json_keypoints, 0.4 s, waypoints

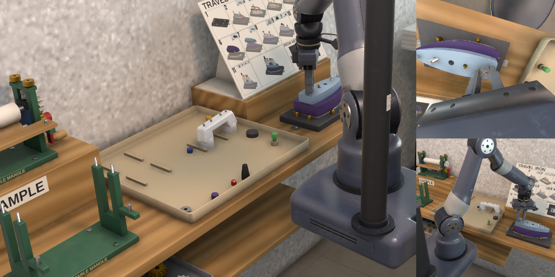R 422 -226 103, 0 0 -100, -57 82 0, 23. Base. Camera -758 1189 850, 68 -59 -44, -68 -73 -8
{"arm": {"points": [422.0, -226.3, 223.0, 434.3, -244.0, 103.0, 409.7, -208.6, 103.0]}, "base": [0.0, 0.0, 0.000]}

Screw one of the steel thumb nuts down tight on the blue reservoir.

{"arm": {"points": [421.9, -226.3, 223.4, 423.3, -244.1, 103.5, 420.2, -208.9, 103.4]}, "base": [-0.1, 0.0, 0.000]}
